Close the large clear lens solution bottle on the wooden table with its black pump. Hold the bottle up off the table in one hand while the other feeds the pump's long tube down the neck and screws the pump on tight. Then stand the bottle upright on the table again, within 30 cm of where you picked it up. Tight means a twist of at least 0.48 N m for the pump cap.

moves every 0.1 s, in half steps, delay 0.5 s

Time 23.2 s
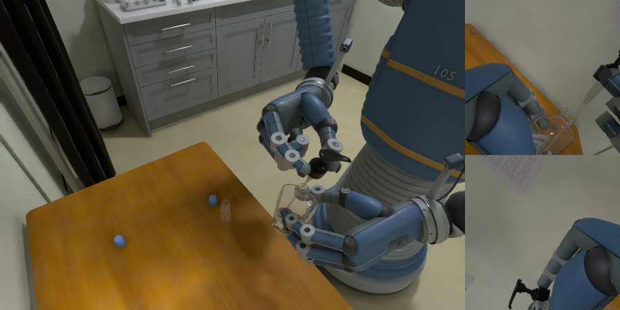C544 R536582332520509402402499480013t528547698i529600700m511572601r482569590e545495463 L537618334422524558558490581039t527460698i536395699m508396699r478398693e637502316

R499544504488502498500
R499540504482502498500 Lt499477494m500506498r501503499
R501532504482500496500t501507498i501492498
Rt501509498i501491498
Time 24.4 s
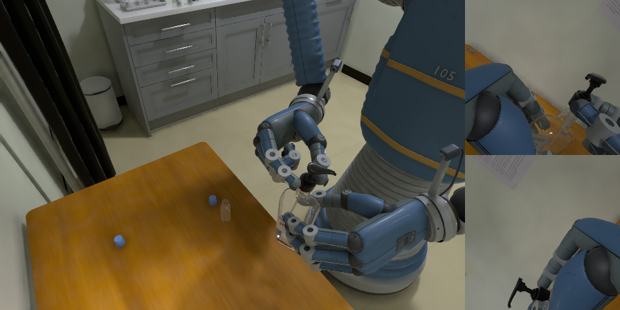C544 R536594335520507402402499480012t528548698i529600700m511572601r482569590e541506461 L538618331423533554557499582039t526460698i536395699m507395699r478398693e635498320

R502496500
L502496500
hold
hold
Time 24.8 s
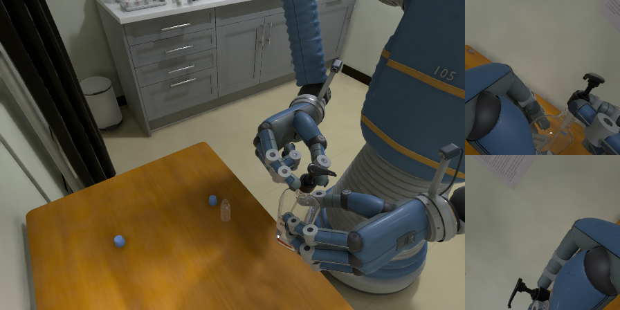C544 R536594335520508402402499480013t528547698i529600700m511572600r482569590e541506461 L538618331423534554557500582039t526460698i536395699m507395699r478398693e635498320

R504498503492500497500
R503502504485500494500
R503506506475500491500
R501512508469500488500t501506498i501493498m500500501
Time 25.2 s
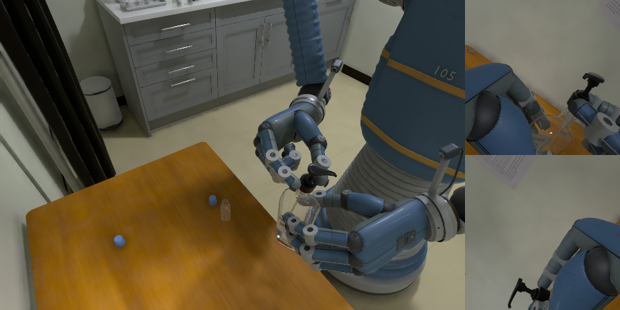C544 R536594334520508402402499480013t528547698i529600700m511572600r482569590e541506461 L538618331423534554557500582039t526460698i536395699m507395699r478398693e635498320

R499516508473500488500t501508498i501491498e477584491
R501520508481500491500t501510497i501490497
R501522506t501512497i501489497
R503522504t501513497i502487496
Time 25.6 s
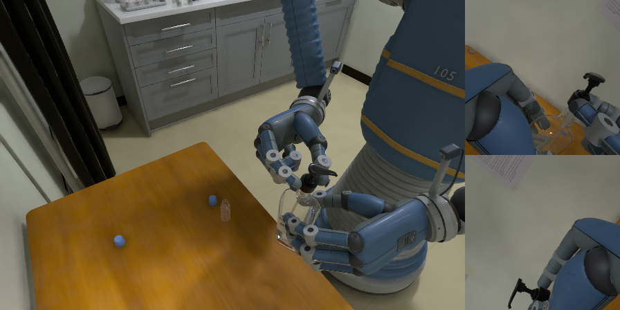C544 R536594334520502402402500480013t528547698i529600700m511572600r482569590e539510461 L538618331423534554557500582039t526460698i536395699m507395699r478398693e635498320

R502520502t501514497i502486496
R502516502
hold
R502508502
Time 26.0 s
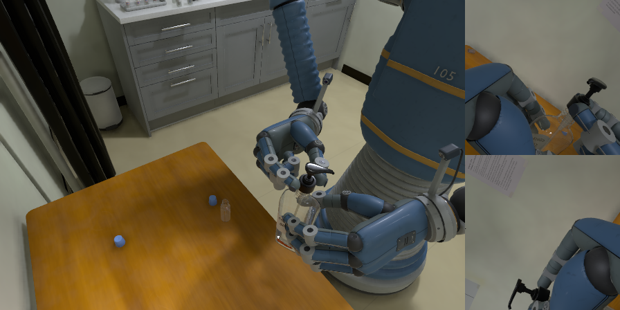C544 R536597335520489403402502480013t528548697i529600700m511572601r482569590e536521460 L538618331423534554557500582039t526460698i536395699m507395699r478398693e635498320

hold
hold
R502498502
R502492502
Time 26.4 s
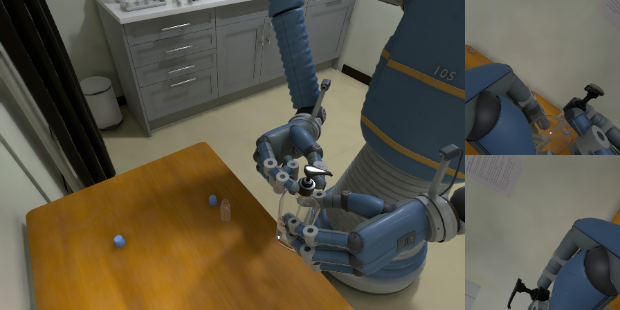C544 R536599335520488403402502480012t528548698i529599700m511572601r482569590e536524459 L538619331423534554557500582039t526460698i536395699m507395699r478397693e635498320

R500488502
R498488502
hold
hold
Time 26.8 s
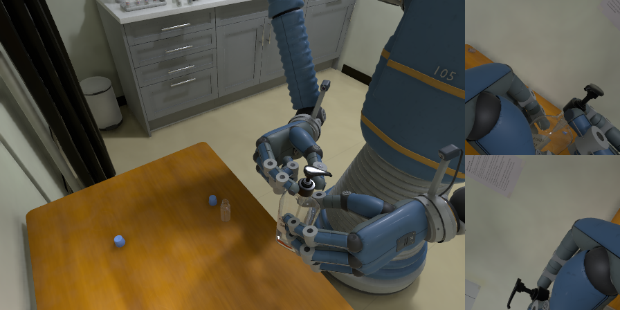C544 R536599335520488403402502480012t529548698i529599700m511572601r482569590e536524459 L538619331423534554557500582039t526460698i536395699m507395699r478397693e635498320

R500494502t500510498i501491498
Rt500505499i500495499m500500499 Lt501477495i501514496r500503499
hold
Ri501494498
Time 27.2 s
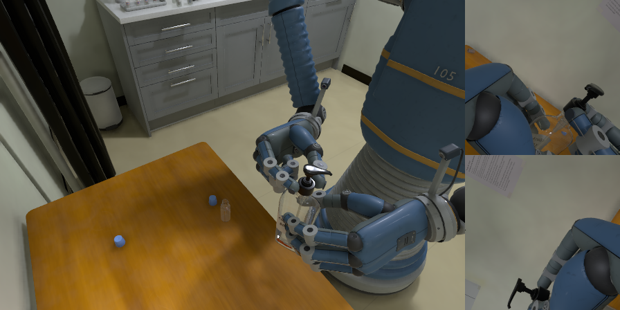C544 R536598335520489403402502480012t528548698i529599700m511572601r482569590e536522460 L538618331423534554557500582039t526460698i536395699m507395699r478397693e635498320

R502496502498500500500
R504498503492500497500
R504500503487500492500
R504502503487500492500
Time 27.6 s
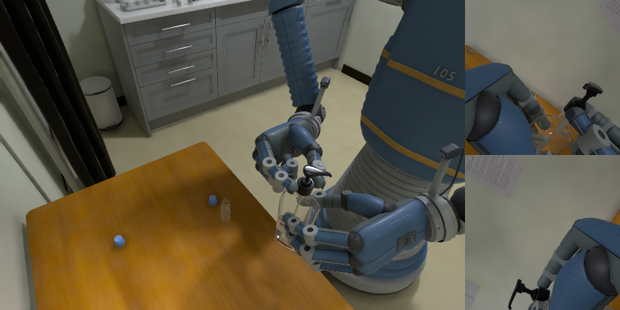C544 R535598335520489403402503480013t527548698i529600700m511572600r482569590e536522460 L538618331423534554557500582039t526460698i537395699m507395699r478397693e635498320

R504504503
R504506503
R504510503
R502512502
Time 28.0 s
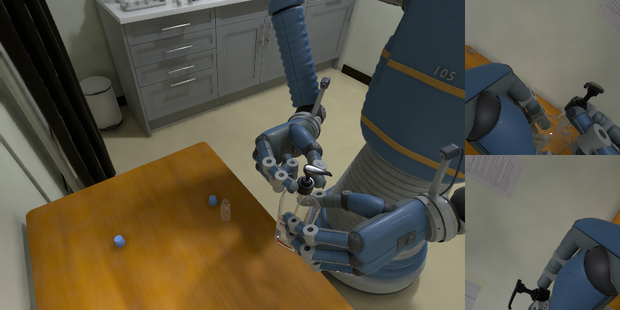C544 R535598335519486403402503480013t527547698i529600700m512572600r482569590e535524460 L538618331423534554557500582039t526460698i537395699m507395699r478397693e635498320

R502512502
hold
hold
hold
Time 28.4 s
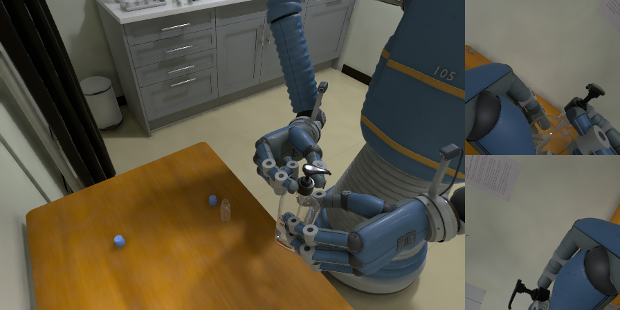C544 R536599335519482404402505480013t527547698i529600700m512572600r482569590e535528459 L538618331423534554557500582039t526460698i537395699m507395699r478397693e635498320

Lt502477495
hold
hold
Rt500503499i500497499
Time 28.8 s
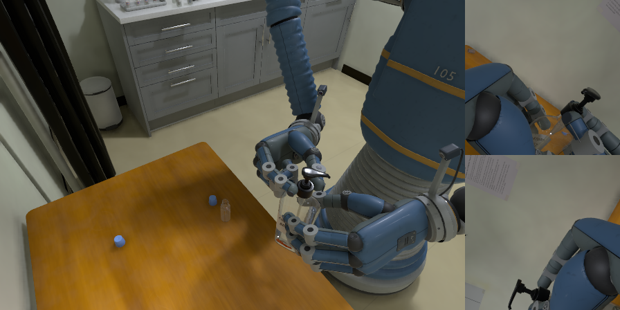C544 R536601335519482404402505480013t527547698i529600700m512572600r482569590e534529459 L538618331423534554557500582039t526460698i537395699m507395699r478397693e635498320

Rt500499500i500500501
Rt500498500i500501500
Rt500497500i500502500
Rt500496500i499504499
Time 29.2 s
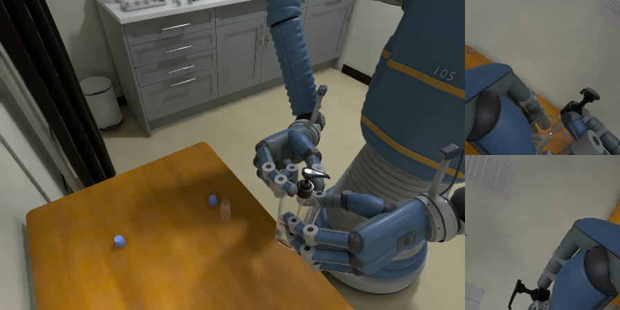C544 R536601335519482404402505480013t527547698i529600699m512572600r482569590e534529459 L538618331423534554557500582039t526460698i537395699m507396699r478397693e635498320

Rt500493500i499508500m500500503r500498504
Rt500494500i499508500m500498511r500497509
Rm499498513r500496510
Rm499497508r500499509
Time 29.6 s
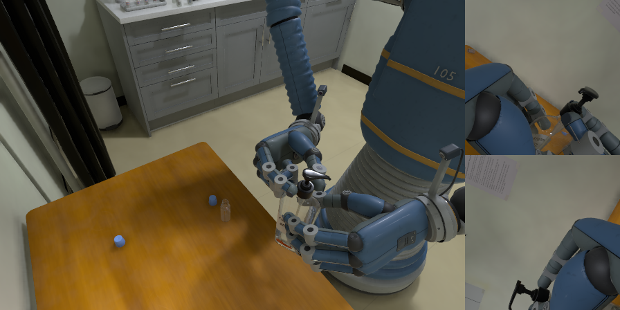C544 R536601335519482404402505480016t527545698i529602700m512572600r482569590e534529459 L538618331423534554557500582039t526460698i537395699m507396699r478397693e635498320

Ri500501500m500498506r500500507
R501498506m500500504r500500505
R500498512m500500504
R497498526m500501503
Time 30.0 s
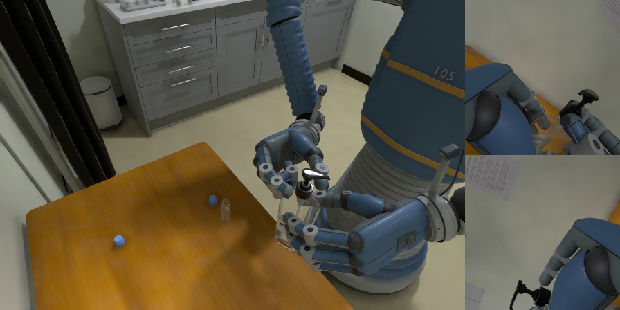C544 R536601335519482404402505480026t527538698i527611700m511570610r482565598e534529459 L538618331423534554557500582039t526460698i537395699m507396699r478397693e635498320

R492498541m500501503
R491498555m500502502
R490498563
R490498559
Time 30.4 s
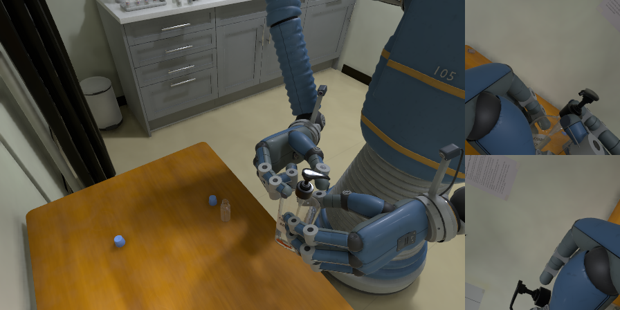C544 R536601336519482404402505480027t527538698i527612700m511568616r482565606e534529459 L538618331423534554557500582039t526460698i537395699m507396699r478397693e635498320

R494498548
R496498532
hold
Lt503476494i500513496r500502500
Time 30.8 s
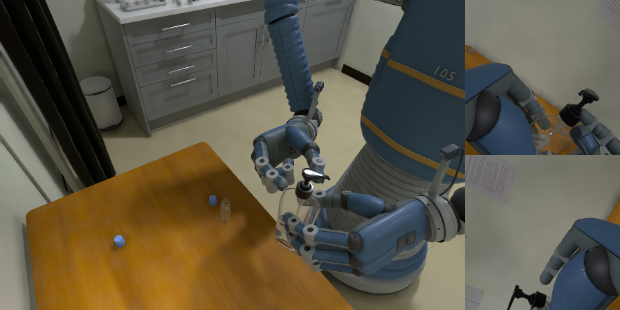C544 R534601343519482403402505480028t527538698i527612700m511570619r482564606e533528464 L538618331423534554557500582039t526460698i537395699m507396699r478397693e635498320

hold
hold
hold
Rt499493502i501509502m499500509
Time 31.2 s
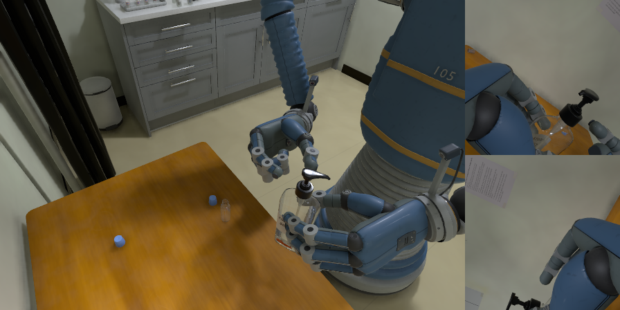C544 R533601349519482403402505480028t527538698i527612700m511570619r482564606e531527468 L538618331423534554557500582039t526460698i537395699m507396699r478397693e635498320

Rt499476503i502522503m498509537
Rt500461501i506539501m497547568
Rt501460498i510537499m497579566
Rt501474497i509529496m502575536 Lt502477494r500503499
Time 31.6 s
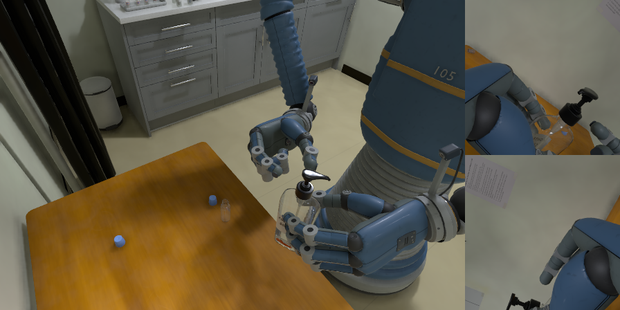C544 R533601349519482404402505480028t527538698i527612700m511570619r482564606e531528468 L538618331423534554557500582039t527460698i537395699m507395699r478397694e635498320

Rt500484496i508515497m505540508
Rt500492498m503524499
hold
hold
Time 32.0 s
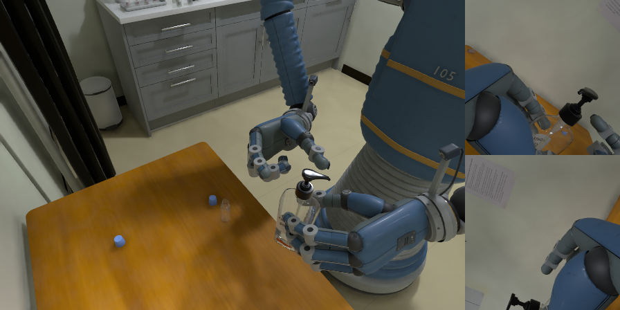C544 R533601349519482404402505480109t526499700i534652702m506616692r482564606e531528468 L538618331423534554557500582039t527460698i537395699m507395699r478397694e635498320

hold
hold
hold
hold
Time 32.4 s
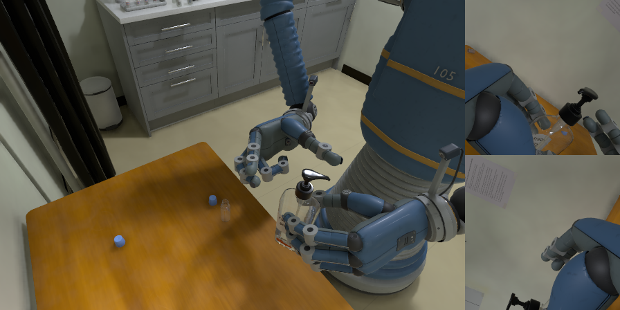C544 R533601349519482404402505480154t527483696i542665699m511666700r482564606e531528468 L538618331423534554557500582039t527460698i537395699m507395699r478398694e635498320

hold
hold
R502496498506500503500t500513502i500494500m500493500 L502496500498500502500
R503494496513500506500t500519502i500489500m500488500 L500496500
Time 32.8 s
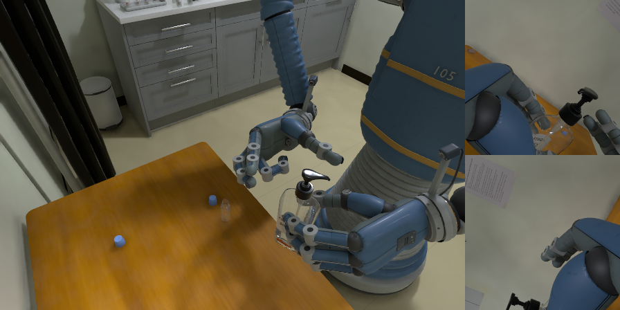C544 R533601349519482404402505480154t527482696i542665699m511668699r482564606e531528468 L538618331423534554557500582039t527460698i537395699m507395699r478398694e635498320

R505490493523500509500i500488500m500488500 L500496498496500503500
R505486491531500512500t500511500i500489500m500488500 L498496498493500505500
R506482487536502515500t500511500i500488500m500488500 L501494496491500507500
R508482487538502515500t500512500i500488500m500488500e541398477 L499494496489500507500
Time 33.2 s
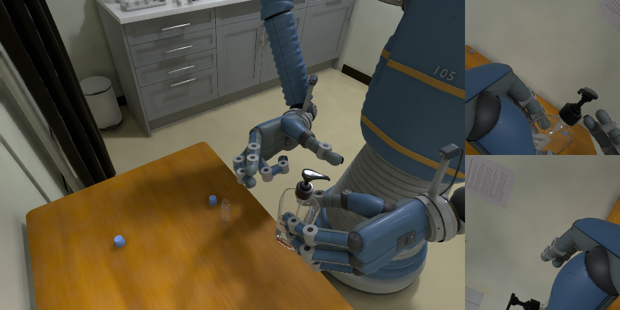C544 R533601349519482403402505480153t527486697i542663700m511666699r482564606e531527468 L538618331423534554557500582039t527460698i537395699m507395699r478398694e635498320

R506482485540502517500t500511500i500489500m500488500 L499494496489500507500
R508484487540502515500t500510500i500488500m500488500 L499496496489500507500
R506482485540502517500t500509500i500488500m500488500 L499496496491500505500
R508482485540504515500t500508500i500488500m500488500 L499496496491500505500
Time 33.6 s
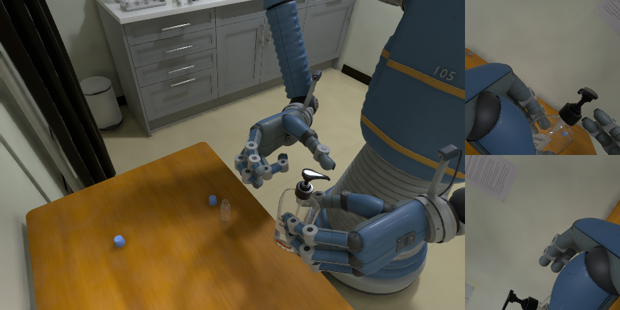C544 R533601347520496402402502480116t527506698i542646700m511649699r482564606e534517468 L537618331422534553557504582039t527460698i537395699m507395699r478398694e634499321

R508480485540504517500t500508500i500488500m500488500 L499496496491500505500
R510482485540506515500t500508500i500495500m500489500 L501496496489500507500
R510482485540506517500t500508500i500495500m500495500 L501494496489500507500e483520510
R508482483540506515500t500502500m500497500 L501494496489500507500t501477495
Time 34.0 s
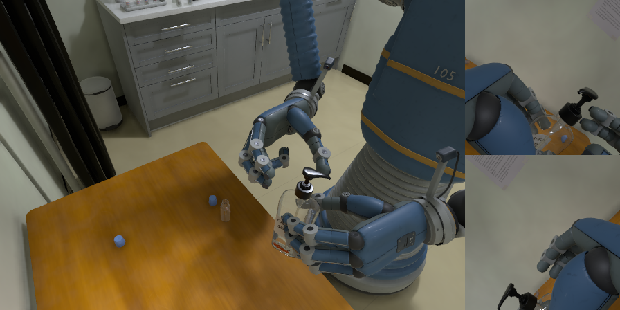C544 R534600345518518403402498481087t527519698i542630700m511633699r482564606e542501464 L537618330421534551557511582039t527460698i537395699m507395699r478398694e633501321

R510482483540506515500t500498500i500499500m501500500 L498494498489500507500
R510480483540508515500t500503499i500498499m500497499r500500499 L498494498491500507500
R510480483540508517500t500503500i500499500m500499500r500500501 L498494498491500507500
R510480483540508517500t500504500i500498500m500499500r500500499 L499494496491498507500
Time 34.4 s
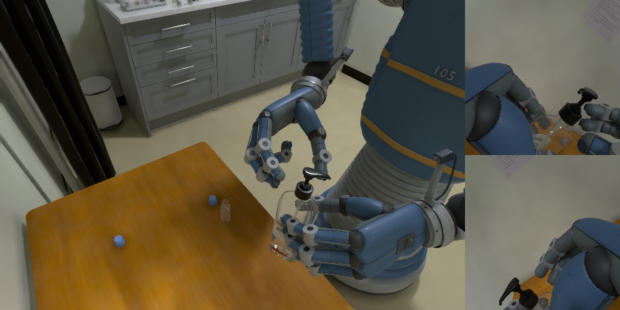C544 R535599343513539409402494483065t527529698i542620700m511619699r482564606e554485458 L536618329420535549557516581039t527460698i537395699m507395699r478398694e632503322

R510482483540510517500t500507499i500497500m500497500r500500496e649450429 L499494496489498505500
R510482483540510515500t499500500i500501500m500500501r500500501e644462432 L498494498489498505500
R510482483540510515500m500501500e644474434 L498494498489500507500
R510482483538510515500m500502500r500500503e646486433 L498494498489500507500
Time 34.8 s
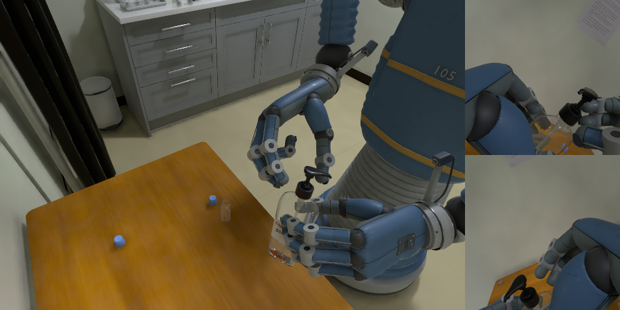C544 R535598340507558419402490484060t527532698i542617699m511617699r482564606e573472450 L536618328419535547556522580039t527460698i537395699m507396699r478398694e630504323

R512482483538510515500t500498500e640498434 L498494498489500507500
R512482483534510515500e608506448 L498494498491500505500
R512482483532510514500e567508465 L498494500491500505500
R510484483532510514500e529512478 L498494500491500505500
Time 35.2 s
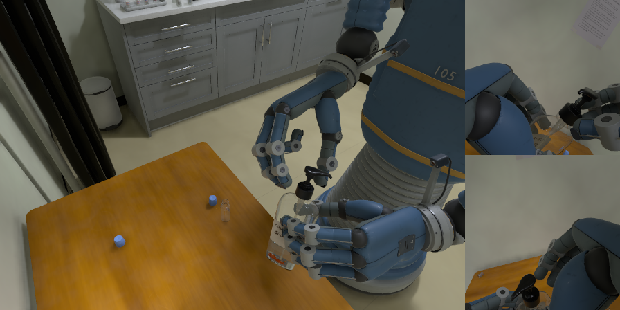C544 R536597338498574433402485486058t526534698i542617700m511617700r482564606e595464441 L535617327418535545555528579039t527460698i537395699m507396699r478398694e629505324

R510488485531508512500e504514482 L496494499491500505500
R510490487527508510500e490514485 L498494500493500505500
R511494493523500509500e475512493 L498494500494500503500
R506494497519480513500e438506514
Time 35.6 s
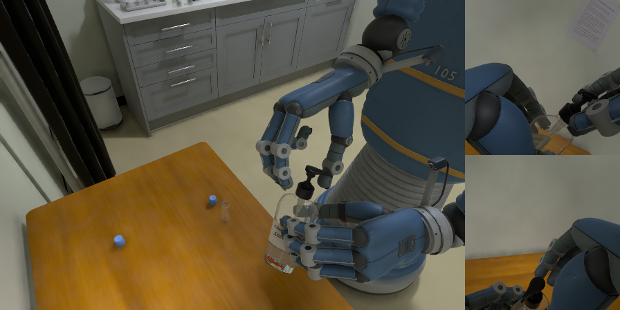C544 R537595337489585449403480489060t526532698i542617700m511618699r482564607e614462434 L535617326417535543554534577039t527460698i537395699m507396699r478398694e628507324

R504498503518458518500e390502542 L500494502498500502500
R499496504515440522500e339504571
R499496504515430524500e321510585
R499498504513424526500
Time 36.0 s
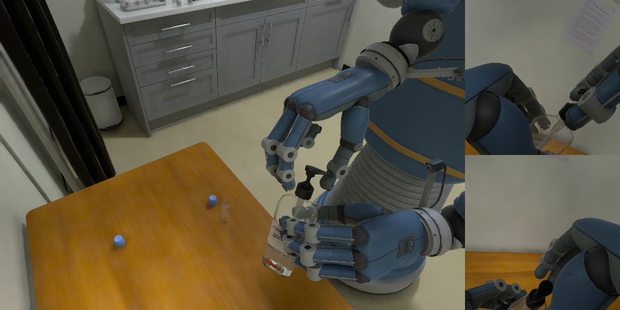C544 R538594335481591463403476490060t526532698i542617700m511618699r482564607e616463432 L534617325416534542554538575039t527460698i537395699m507396699r478398694e627508324

R502498502514416528500
R504498503514410530500
R503496504516404530500
R501498506518400533500 Lt500477494
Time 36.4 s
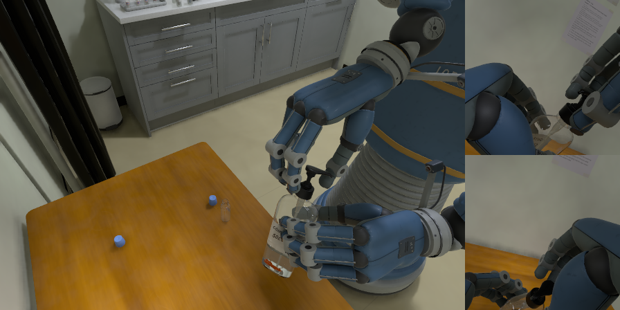C544 R538594335480593468412468464060t526532698i542617700m511618699r482564607e600462441 L534617325416534542553539575039t527460698i537395699m507396699r478398694e627509324

R501498508520394535500 L501496504
R499498508521390537500
R499500510521388539500
R494500511521390539500
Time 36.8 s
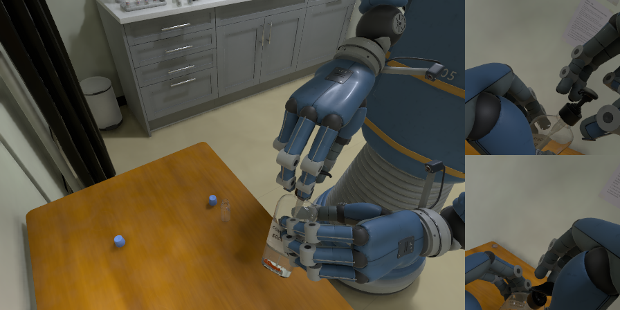C544 R538594334479592467444462427060t526532698i542617700m511618699r482564607e579464454 L534617325416534542553539575039t527460698i537395699m507396699r478398694e627509324

R490500513519392539500e346682580
R484498514519394537500e373684546
R484498512519394537500e405670501
R489498511520394535500e439644460
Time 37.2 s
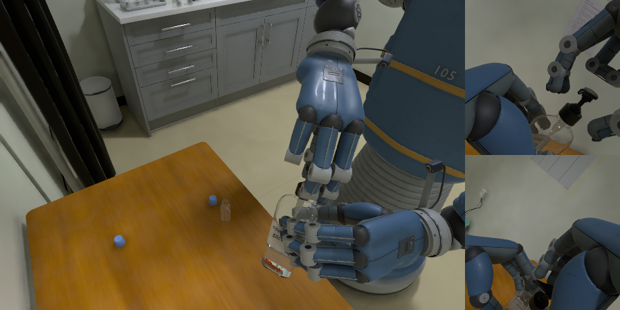C544 R540594333480593468501467406061t526532698i542618700m511618699r482564607e558473471 L534617325416534542553539575039t527460698i537395699m507396699r478398694e627509324

R493500509521390537500
R497500508523386537500
R499500506525382542500
R501500504526378544500
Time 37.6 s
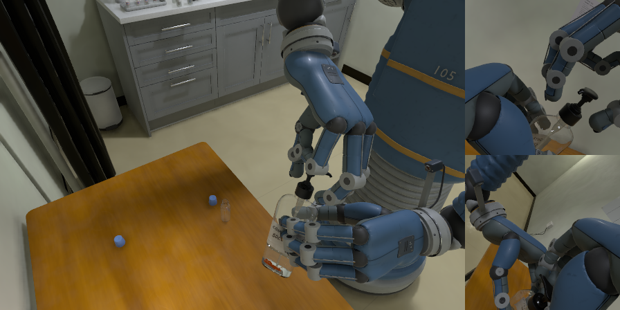C544 R539594334479592468558485420061t526532698i542618700m511618699r482564607e539496480 L534617325416534542553539575039t527460698i537395699m507396699r478398694e627508324

R503500504528376546500
R503500504532374549500
R503498504532374551500
R503496504531374553500
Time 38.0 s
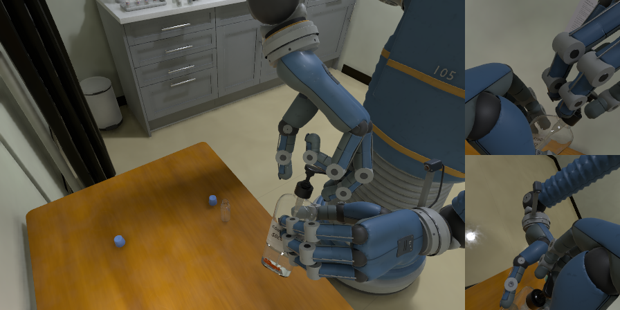C544 R538594335480592465594508467061t526532698i542618700m511618699r482564607e537509467 L534617325416534542553539575039t527460698i537395699m507396699r478398694e627508324

R503496504531376553500e603498379
R501494506531376553500
R499496506528388548500e568494432
R499496506525406542500
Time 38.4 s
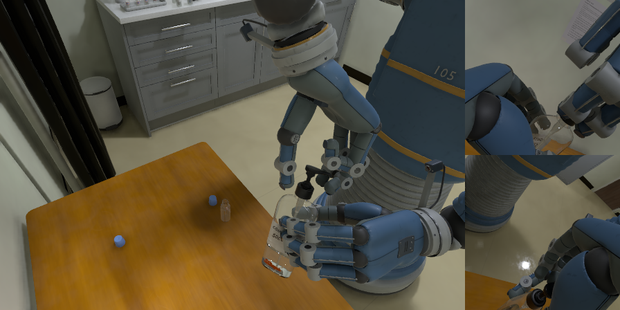C544 R538594334483592464589531535061t526532698i542618700m511618699r482564607e548511444 L534617325416534542553539575039t527460698i537395699m507396699r478398694e627508324

R497496506518436531500
R497496508
hold
hold
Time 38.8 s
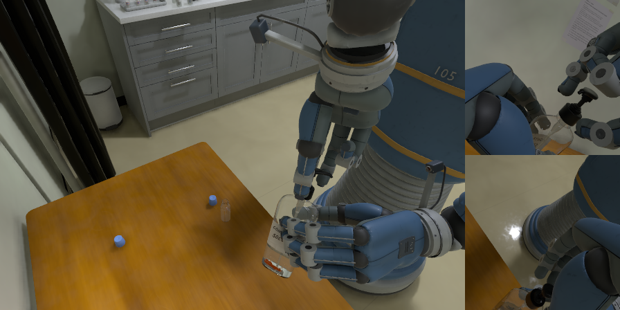C544 R539594334483592464538540584061t526532698i542618700m511618699r482564607e560507431 L535617325416534542553539575039t527460698i537395699m507396699r478398694e627508324

hold
hold
hold
hold
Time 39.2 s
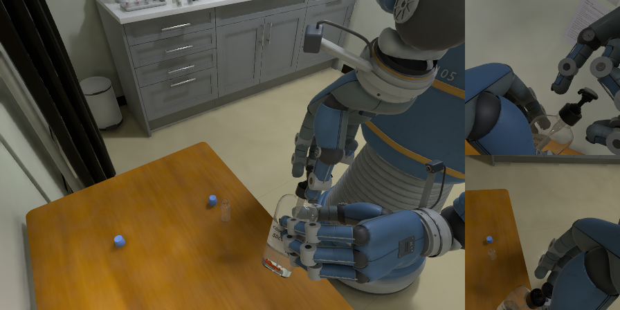C544 R538594334481592466508536593061t526532698i542618700m511618699r482564607e564505429 L534617325416534542553539575039t527460698i537395699m507396699r478398694e627508324

hold
R501498506
hold
hold
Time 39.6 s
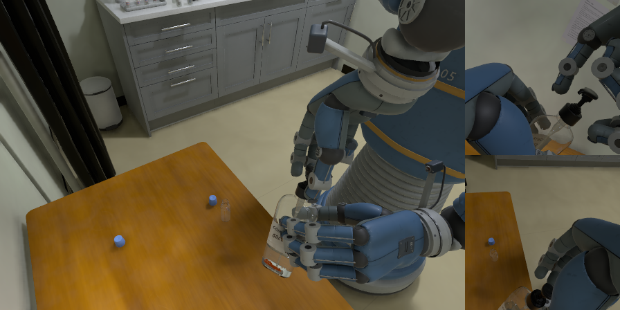C544 R538594335480592466508536593061t526532698i542618700m511618699r482564607e564505428 L534617325416534542553539575039t527460698i537395699m507396699r478398694e627508324

hold
hold
hold
hold
